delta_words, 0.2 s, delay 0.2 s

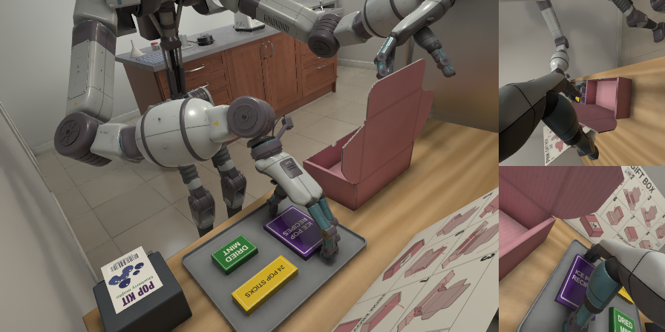R 42 468 469, -8 99 -7, 62 -1 -79, 119, tips 24 -25 145, 30 141 146, 6 142 147. L 355 255 706, 2 78 -62, 100 -2 0, 119, tips 21 14 152, 30 -127 155, 6 -130 154. Base. Camera 1363, -7 54 84, 99 14 0

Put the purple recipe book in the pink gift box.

R up 7 near 1 tipaway 0t498500500i500501501m500501501 L near 1 close 1t501500500i500497499m500500500 B500500500
